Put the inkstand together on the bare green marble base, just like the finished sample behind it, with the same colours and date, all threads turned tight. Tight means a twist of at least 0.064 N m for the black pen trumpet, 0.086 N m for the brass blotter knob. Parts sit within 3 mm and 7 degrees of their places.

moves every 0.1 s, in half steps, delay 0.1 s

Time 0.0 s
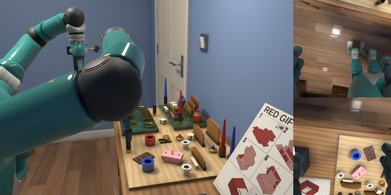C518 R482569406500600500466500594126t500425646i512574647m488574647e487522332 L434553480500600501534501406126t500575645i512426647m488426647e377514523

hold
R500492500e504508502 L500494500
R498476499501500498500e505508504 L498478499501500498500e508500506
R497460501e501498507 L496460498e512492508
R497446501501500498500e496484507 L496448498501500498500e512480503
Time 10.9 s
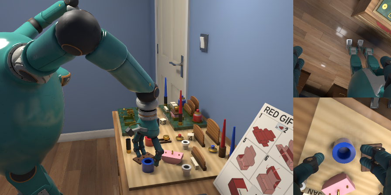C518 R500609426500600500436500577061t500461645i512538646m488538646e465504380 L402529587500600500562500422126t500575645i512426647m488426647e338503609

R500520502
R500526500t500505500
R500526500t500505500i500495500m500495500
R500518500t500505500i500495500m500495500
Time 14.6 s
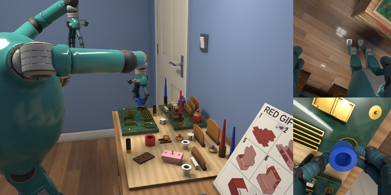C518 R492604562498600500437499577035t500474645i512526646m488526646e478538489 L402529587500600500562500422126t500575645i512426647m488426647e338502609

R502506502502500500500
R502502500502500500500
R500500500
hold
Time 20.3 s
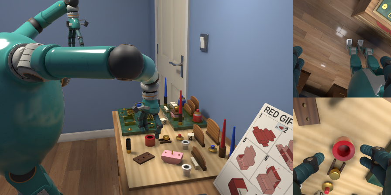C518 R503609471500600500439500579059t500461646i512538647m488538647e487525403 L402529587500600500562500422126t500575645i512426647m488426647e338502609

R500528500t500505500i500495500m500495500
R498516500t500505500i500495500m500495500
R500508500t500505500i500495500m500495500
Rt500505500i500494500m500494500
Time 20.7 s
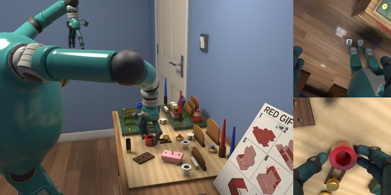C518 R503615471500600500439500579047t500468646i512531647m488532647e488529404 L402529587500600500562500422126t500575645i512426647m488426647e338502609

Rt500505500i500494500m500494500
Rt500505500i500494500m500494500
Rt500501500i500499500m500494500
Rt500504499i500497499m500497499
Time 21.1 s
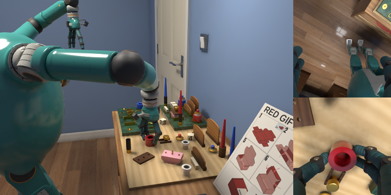C518 R503615471500600500439500579037t500472646i512526647m488526647e488529404 L402529587500600500562500422126t500575645i512426647m488426647e338502609

R500494500t500508497i500494498m500495498
R500486500t500513496i500491497m500493497
R499480506m500492497
R498476518500498500500i500491498m500491498
R497468545500496500500
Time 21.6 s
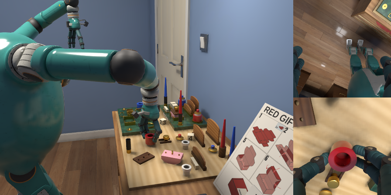C518 R503613471500600500439500579035t500473645i512525646m488525646e488528404 L402529587500600500562500422126t500575645i512426647m488426647e338502609

R499460571500496500500m500492498
R498466595500494502500
R497476607502492502500
R497492603502492500500e521518592
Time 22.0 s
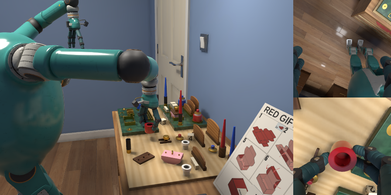C518 R503606486499600500436499577035t500473645i512525647m488525647e492529414 L402529587500600500562500422126t500575645i512426647m488426647e338502609

R497504589
R497514557500498500500
R497516527
R499510508502498500500
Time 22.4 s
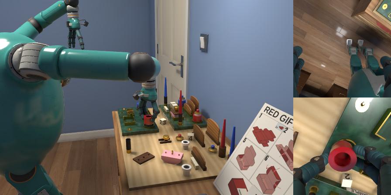C518 R502606505499600501433499574035t500473645i512525647m488525647e495534431 L402529587500600500562500422126t500575645i512426647m488426647e338502609

hold
hold
hold
R502502502498500502500
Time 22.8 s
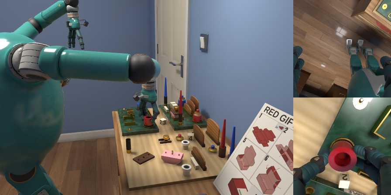C518 R502607506499600501432498574035t500473645i512525647m488525647e495535432 L402529587500600500562500422126t500575645i512426647m488426647e338502609

R502506504
R500510504
R498510500
R500510500
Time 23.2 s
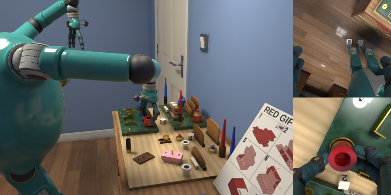C518 R502609506498600501432498574035t500473645i512525647m488525647e495536433 L402529587500600500562500422126t500575645i512426647m488426647e338502609

R500510500
R500508500
hold
hold
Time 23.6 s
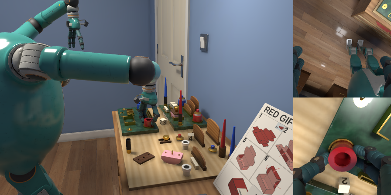C518 R502611506498600501432498574035t500473645i512525647m488525647e495537434 L402529587500600500562500422126t500575645i512426647m488426647e338502609

hold
hold
hold
R500500498
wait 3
Rt500506499i500495499m500496499
Rt500499500i500499500m500499500
Rt500498500i500502500m500501500
Rt500497500i500503500m500503500
Rt500497500i500504500m500504500
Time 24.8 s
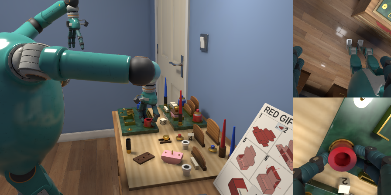C518 R502611506498600501432498574039t500471645i512527647m488527647e495537433 L402529587500600500562500422126t500575645i512426647m488426647e338502609

Rt500492500i500509500m500509500
Rt500491500i500510500m500511500
Rt500492500m500509500
hold
hold
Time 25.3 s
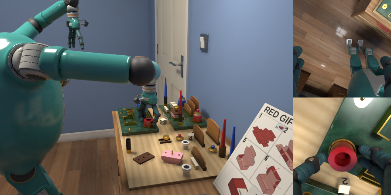C518 R502611506498600501432498574057t500463645i512536647m488536647e495537433 L402529587500600500562500422126t500575645i512426647m488426647e338502609

hold
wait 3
R500496500
R500488500
R500478500
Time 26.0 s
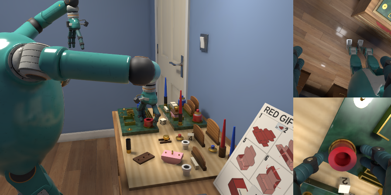C518 R502610506498600501432498574060t500461645i512538647m488538647e495536433 L402529587500600500562500422126t500575645i512426647m488426647e338502609

R500474498
R504466487498506500500
R510456469498516500500
R519462439500530500500
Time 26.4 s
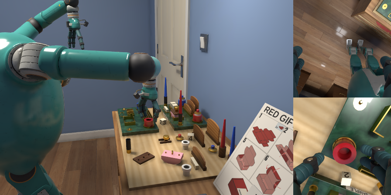C518 R502603504498600500435498576060t500461645i512538647m488538647e495534432 L402529587500600500562500422126t500575645i512426647m488426647e338502609

R527480410500544500500
R535496393500552500500e477468408
R537502387500554500500
R536504387500554500500
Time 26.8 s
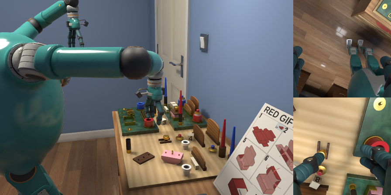C518 R509599484499600501464499593060t500461645i512538647m488538647e492527415 L402529587500600500562500422126t500575645i512426647m488426647e338502609

R536508387498554500500
R537508387498556500500
R537512387498556500500
R534520395498552500500
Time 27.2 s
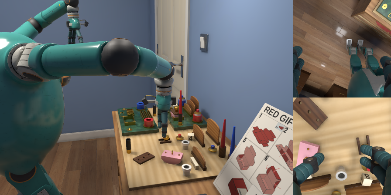C518 R517601459499600501505499600060t500461645i512538647m488538647e484521398 L402529587500600500562500422126t500575645i512426647m488426647e338502609

R531528408498544498500
R522528431498532498500
R513524460500520500500
R506518483
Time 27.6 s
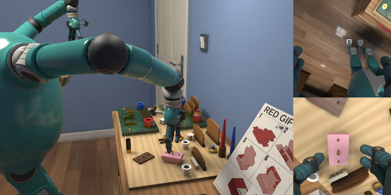C518 R522606441500600500534500594060t500461645i512538647m488538647e478517390 L402529587500600500562500422126t500575645i512426647m488426647e338502609

R501508494500502500500
R500502500
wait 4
R500498502
hold
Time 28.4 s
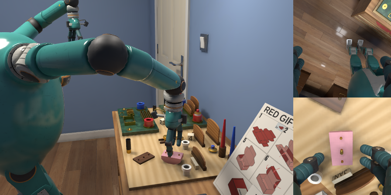C518 R523608439500600500536500593060t500461645i512538647m488538647e478518389 L402529587500600500562500422126t500575645i512426647m488426647e338502609

hold
hold
R498516498t500505500i500495500m500495500
R496528499500502500500
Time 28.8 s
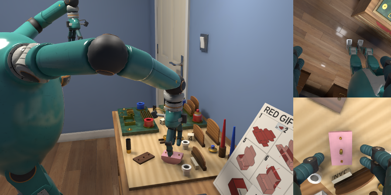C518 R523608440500600500536500593060t500461645i512538647m488538647e478518389 L402529587500600500562500422126t500575645i512426647m488426647e338502609

R498530498t500505500i500495500m500495500
R500524498t500505500i500495500m500495500
R500514500t500505500i500494500m500495500
R500506500t500505500m500495500
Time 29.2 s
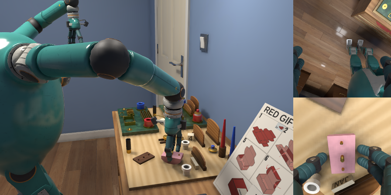C518 R522614439500600500537500593049t500467645i512532647m488533647e479520390 L402529587500600500562500422126t500575645i512426647m488426647e338502609

Rt500505500i500494500m500495500
Rt500505500i500494500m500495500
Rt500500499i500499500m500495500
Rt500504499i500497499m500497499
Rt500509498i500494498m500495498
R500494500t500513497i500491498m500493498
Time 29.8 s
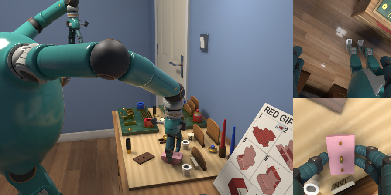C518 R522614439500600500537500593041t500470645i512528647m488528647e479520390 L402529587500600500562500422126t500575645i512426647m488426647e338502609

R500486500
R497480506500502500500t500512497i500491498m500491498
R490476517500506498500
R477468543500516498500
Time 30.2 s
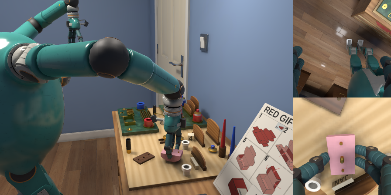C518 R522611440500600500538500592039t500471645i512528647m488528646e479519390 L402529587500600500562500422126t500575645i512426647m488426647e338502609

R462462569502524498500e510488517
R448464589502532498500
R442470600502536498500
R440476604502538498500
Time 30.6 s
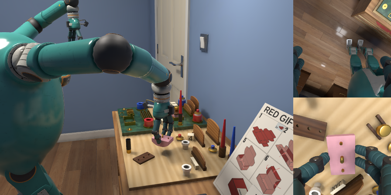C518 R513604456502600501556498583039t500471645i512528647m488528646e480517393 L402529587500600500562500422126t500575645i512426647m488426647e338502609

R440478604502540498500
R440482604501540496500
R438486606501540496500
R438492606500540496500
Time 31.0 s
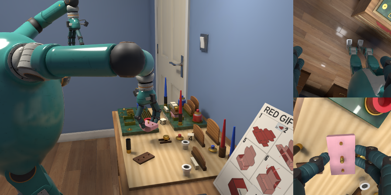C518 R500600480506600501577495563039t500471645i512528647m488528646e488523405 L402529587500600500562501422126t500575645i512426647m488426647e338502609

R440496606500540496500e533530609
R439500608501540496500
R440504604501538496500
R445512595500536496500
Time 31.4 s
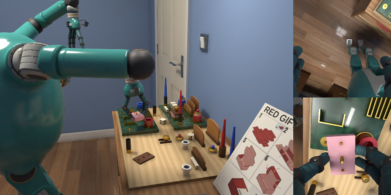C518 R486599503509600499592492538039t500471645i512528647m488528646e495530428 L402529587499600500562501422126t500575645i512426647m488426647e338503609

R453520580500532498500
R468522554500520498500
R485520528500510498500
R495512509
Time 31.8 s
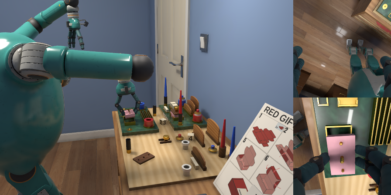C518 R478603519511599497598490520039t500471645i512528647m488528646e495537449 L402529587500600500562500422126t500575645i512426647m488426647e338502609

hold
hold
hold
R500502500504500501500
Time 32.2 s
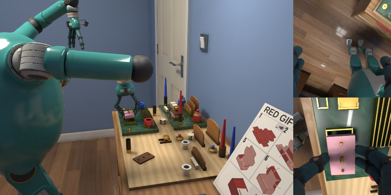C518 R478604519511599497598490519039t500471645i512528647m488528646e494538451 L402529587500600500562500422126t500575645i512426647m488426647e338502609

R500504500504502503500
R500504500
R500504502
R498504500
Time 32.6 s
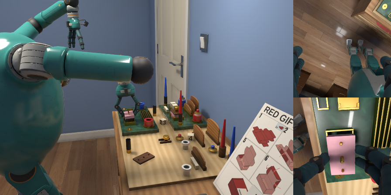C518 R478605519509600499598491518039t500471645i512528647m488528646e495539450 L402529587500600500562500422126t500575645i512426647m488426647e338502609

R498504498
R500504500501500506500
R502506502499500512500
hold
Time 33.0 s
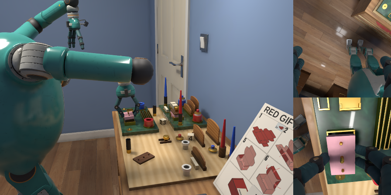C518 R477606519506600499598494517039t500471645i512528647m488528646e494540449 L402529587500600500562500422126t500575645i512426647m488426647e338502609

hold
R500498500
hold
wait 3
R500502498
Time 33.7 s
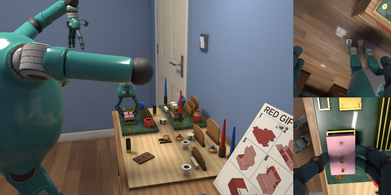C518 R477606519504600498598496518039t500471645i512528647m488528646e494540449 L402529587500600500562500422126t500575645i512426647m488426647e338502609

hold
hold
hold
R502504500498500502500
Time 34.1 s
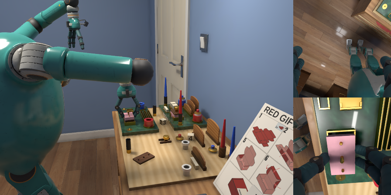C518 R477607519504600498598496518039t500471645i512528647m488528646e494540449 L402529587500600500562500422126t500575645i512426647m488426647e338502609

R502508502499500504500
R502510502
R500508500500500502500
R500506500
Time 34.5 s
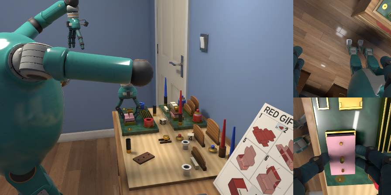C518 R478608519502600498598498518039t500471645i512528647m488528646e494541449 L402529587500600500562500422126t500575645i512426647m488426647e338502609

R500504502502500500500
R500504502506500501500
R500504498508500503500
R500502498506500501500
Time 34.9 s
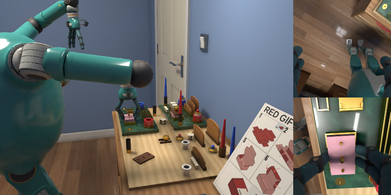C518 R478609519501600501598499518039t500471645i512528647m488528646e494542448 L402529587500600500562500422126t500575645i512426647m488426647e338502609

hold
hold
R500500500
Rt500509498i500493498m500494499
Rt500503500i500497500m500498500
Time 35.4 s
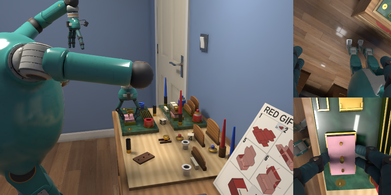C518 R478610519501600503598499518039t500471645i512528647m488528646e494542446 L402529587500600500562500422126t500575645i512426647m488426647e338502609

Rt500499500i500501500m500501500
Rt500498500i500502500m500502500
Rt500497500i500504500m500503500
Rt500496500i500504500m500504500
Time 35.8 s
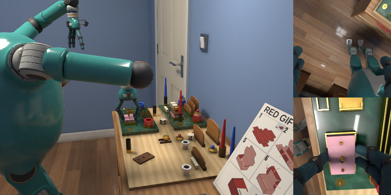C518 R478610519501600503598499518043t500469646i512529647m488530647e494542446 L402529587500600500562500422126t500575645i512426647m488426647e338502609

Rt500495500i500506500m500505500
hold
Rm500503500
hold
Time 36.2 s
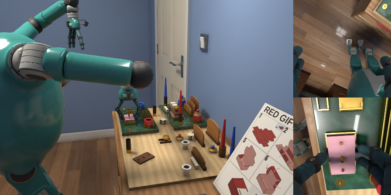C518 R478610519501600502598499518053t500464646i512535647m488534647e494542446 L402529587500600500562500422126t500575645i512426647m488426647e338502609

Rt500499500
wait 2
R500492500e502488498
R500484498
R503480494
R510480483500502500500
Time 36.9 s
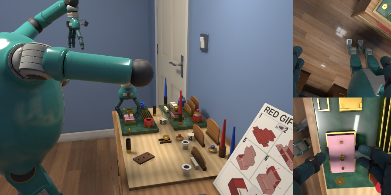C518 R478608519501600503598499518054t500464646i512535647m488535647e495540446 L402529587500600500562500422126t500575645i512426647m488426647e338502609

R523476459500504500500
R536474433500504500500
R548478412500506502500
R554482399498506502500
